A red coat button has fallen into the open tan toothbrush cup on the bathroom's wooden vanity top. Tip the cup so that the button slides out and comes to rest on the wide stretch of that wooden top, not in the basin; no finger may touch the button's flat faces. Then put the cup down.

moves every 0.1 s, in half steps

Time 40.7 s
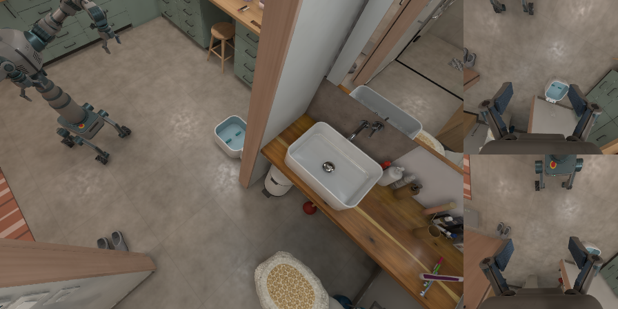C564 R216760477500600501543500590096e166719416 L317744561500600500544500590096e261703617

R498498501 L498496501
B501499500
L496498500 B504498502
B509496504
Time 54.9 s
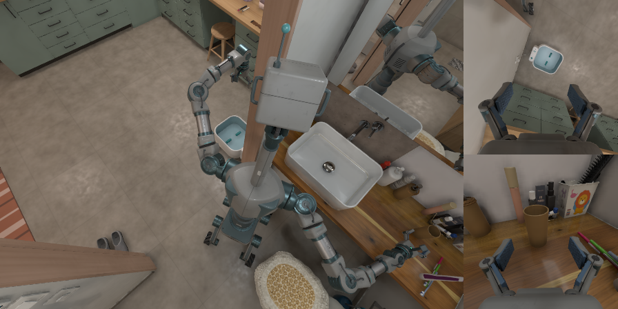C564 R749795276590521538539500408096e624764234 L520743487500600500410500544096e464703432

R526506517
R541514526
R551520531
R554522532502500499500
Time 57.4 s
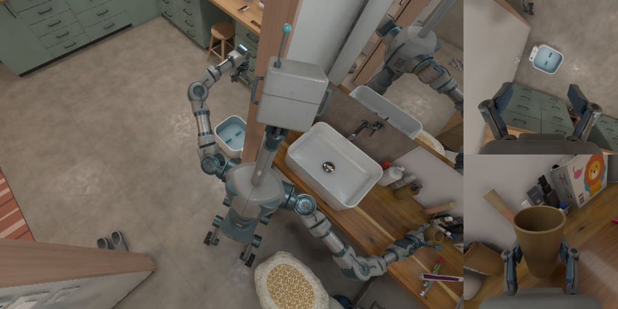C564 R764796287590522538521554419058e640764244 L520743487500600500410500544096e463703432

R471502497566518534500
R472504496561518533500
R472506496558516530500
R475504497552514526500
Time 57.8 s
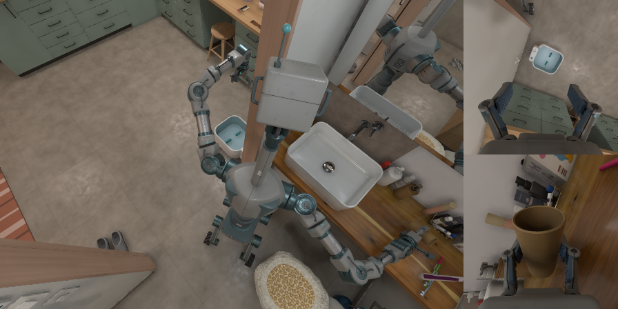C564 R758798286589526537494588453058e636763240 L520743487500600500410500544096e464703432

R480504498541514522500
R484502498530510516500
R488498498520506511500
R493496499509502507500
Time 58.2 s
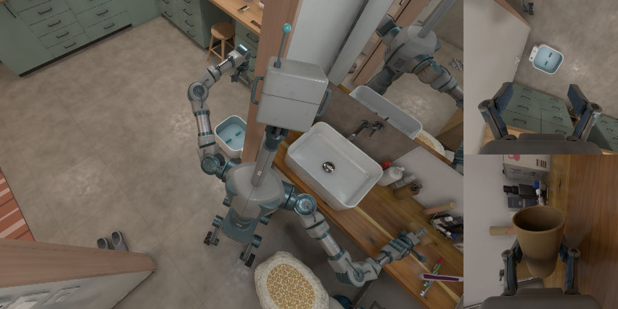C564 R755800286588529537479595477058e633764239 L520743487500600500410500544096e464703432

hold
hold
hold
R497496499507504501500e500522504
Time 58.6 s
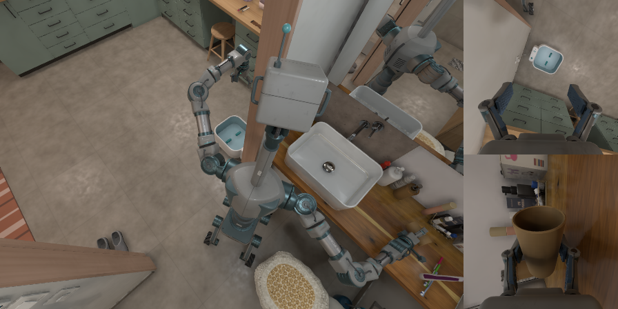C564 R755800286588530537477595478058e634763239 L520743487500600500410500544096e464703432

R498498501515506505500
R498500501522508511500
R497502499526510515500
R497502499528510517500
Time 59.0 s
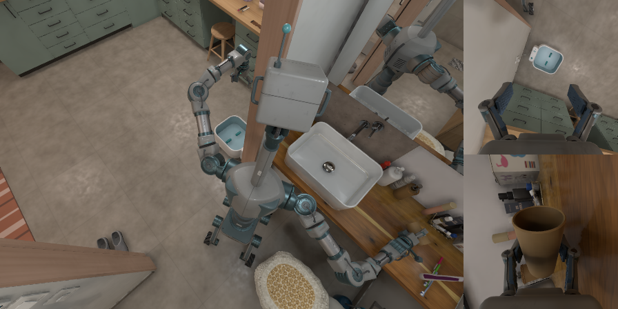C564 R755801286588531537469595494058e633766239 L520743487500600500410500544096e464703432

R497502499528510515500
R497500499522510512500e500516504
R497498497522510512500
R496494500522508511500
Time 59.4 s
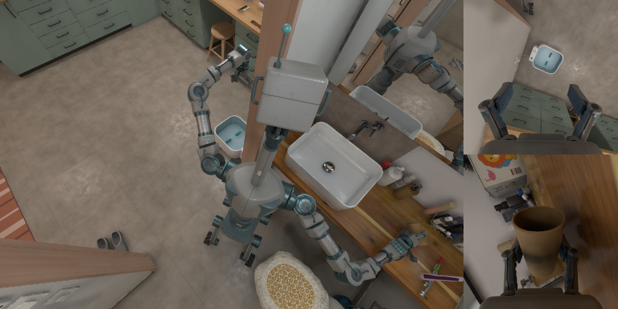C564 R755802286587534536459590514058e633768240 L520744487500600500410500544096e464704432

R496494500520506507500
R497494499517506506500
R497496499516506507500e500520506
R497494499516506507500
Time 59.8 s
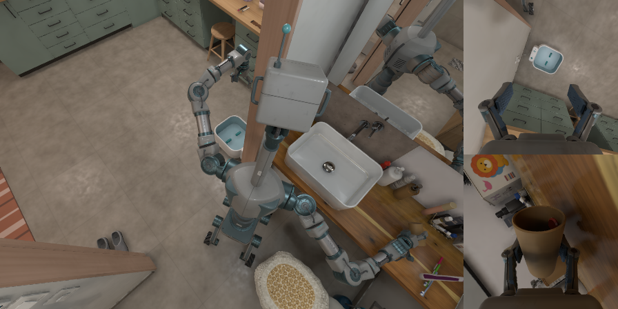C564 R755802286587534536455585528058e632770240 L520743487500600500410500544096e464704432

R497492499515506505500
R496490500510504504500
R496492502505502502500
hold
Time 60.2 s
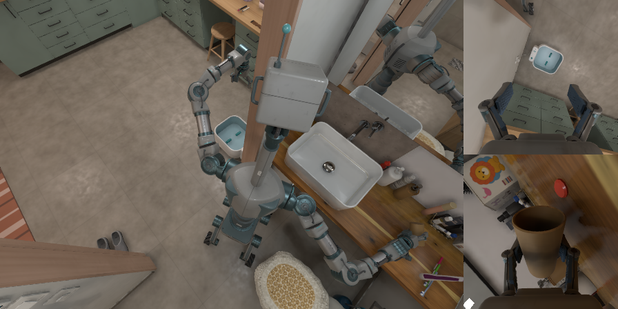C564 R755801286587534536454581536058e632772240 L520743487500600500410500544096e464704432

R497494499
hold
hold
R496486500492496497500
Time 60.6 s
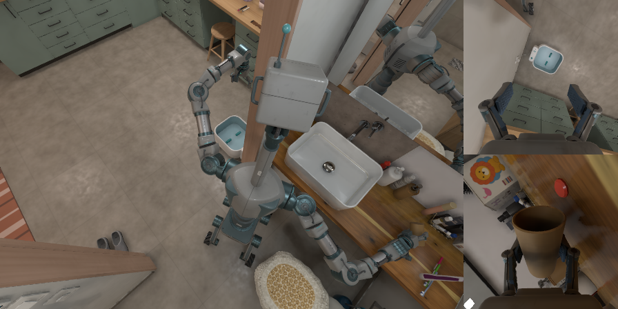C564 R755801286587534536454581536058e632772240 L520743487500600500410500544096e464704432

R496478502480492493500
R498476501466486486500
R497480499453482476500
R497484497440478468500
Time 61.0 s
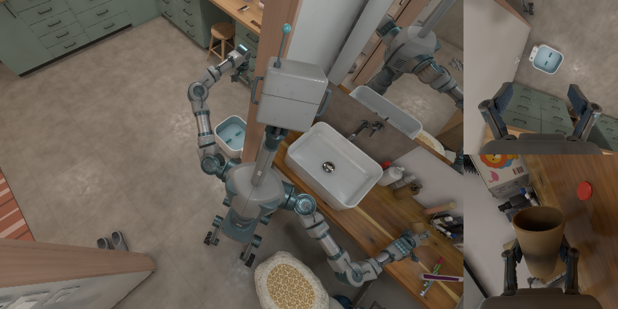C564 R755798286587533537461591511058e633765239 L520743487500600500410500544096e464704432

R500486500430474462500
R512490502429474458500
R522494502429476458500
R527494502427478459500
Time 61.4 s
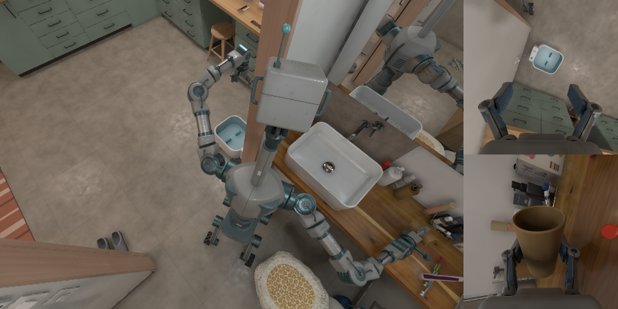C564 R758797286589526538492589456058e635763240 L520743487500600500410500544096e464704432

R529492503426480461500
R529490501427482463500
R527492502427482465500
R524498501435484468500
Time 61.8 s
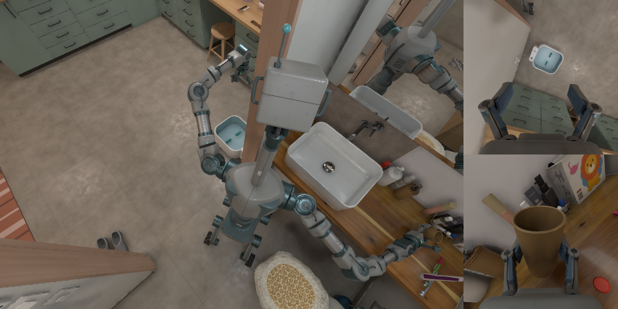C564 R765796287590522538523549416058e641765244 L520743487500600500410500544096e464704432

R520506502444486473500
R516512502452490478500
R512516502461492484500
R504514500473494487500
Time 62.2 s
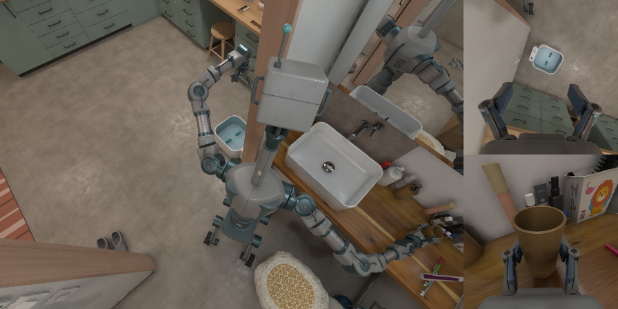C564 R770800287590521538536510407058e644768249 L520743487500600500410500544096e464704432

R500510500482496492500
R497508499490498497500
R496506500
R496504500
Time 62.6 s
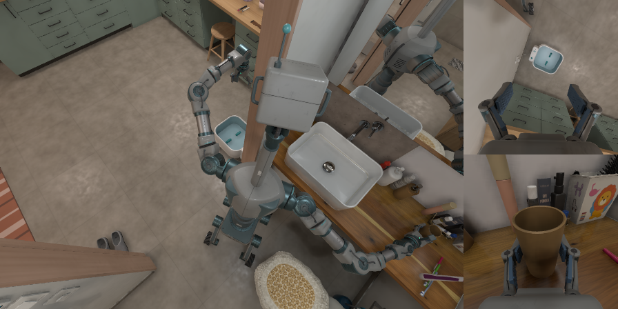C564 R770803288590521538539501408058e645771250 L520743487500600500410500544096e463704432

R497500497
hold
hold
R497496499500500500538
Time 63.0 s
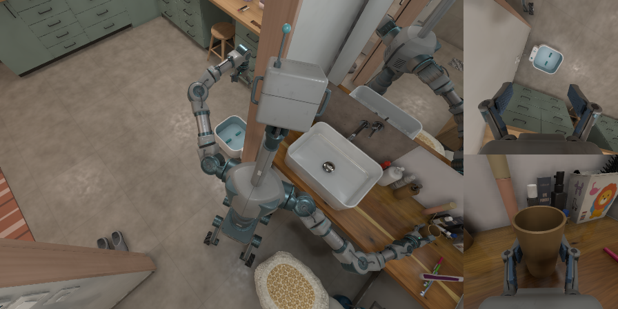C564 R770803288590521538539501408058e645771250 L520744487500600500410500544096e463704432

hold
R495494498
R492494497
R484492493
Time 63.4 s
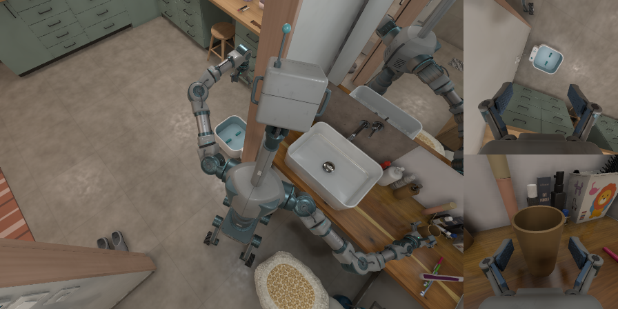C564 R769803287590521538539501408096e644771250 L520744487500600500410500544096e464704432

R474488489
R456484481
R440478475
R428470471
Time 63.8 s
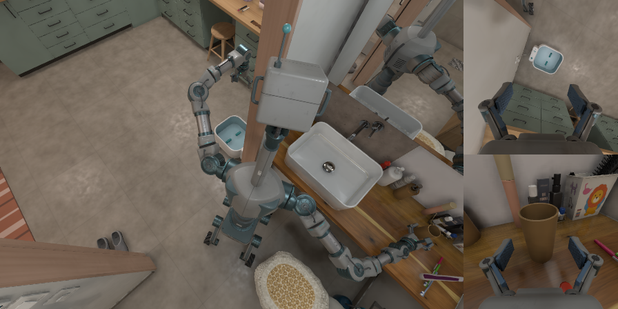C564 R763801284590521538538501408096e636770242 L520744487500600500410500544096e464704432

R425462470
R432460472
R440462475
R456468481
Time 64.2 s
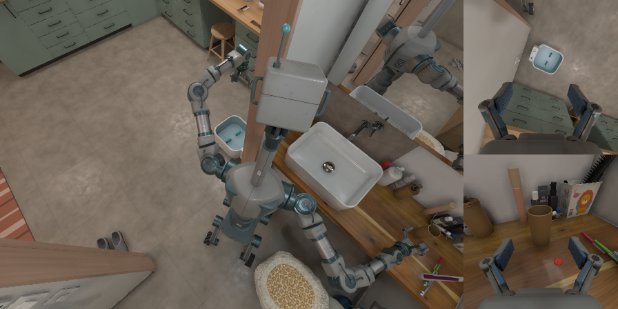C564 R746793278590521538538501408096e622764233 L520743487500600500410500544096e464704432

R472476490
R487488495
hold
hold
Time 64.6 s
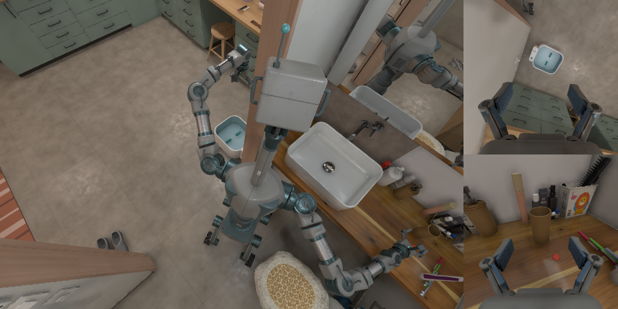C564 R743791276590521538539501408096e619762231 L520744487500600500410500544096e464704432

hold
R497496499499500498500
hold
hold
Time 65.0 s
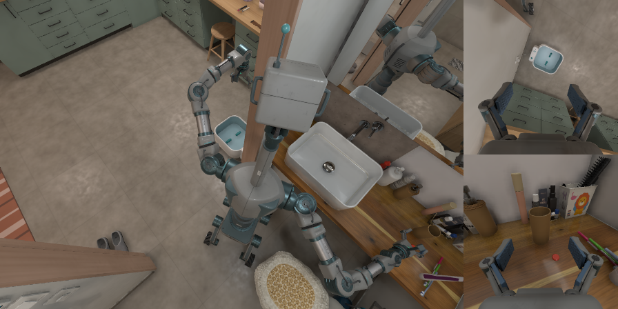C564 R743791276590521538539500408096e619762231 L520744487500600500410500544096e464704432

hold
hold
hold
hold
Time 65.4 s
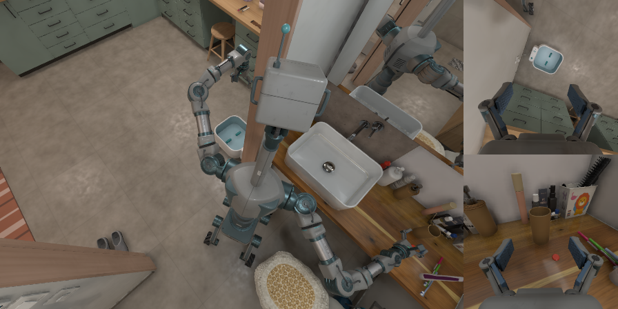C564 R743791276590520538539500408096e619762231 L520743487500600500410500544096e464704432

hold
hold
hold
hold
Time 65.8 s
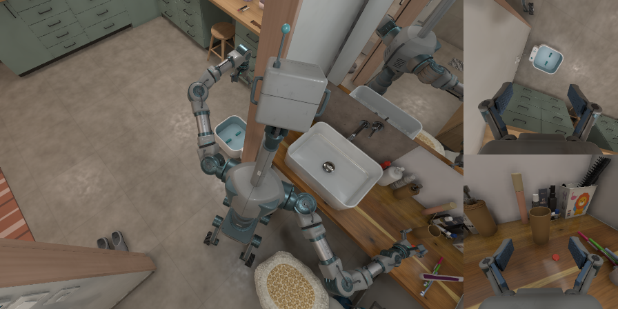C564 R743791276590520538539500408096e619762231 L520743487500600500410500544096e464704432

done
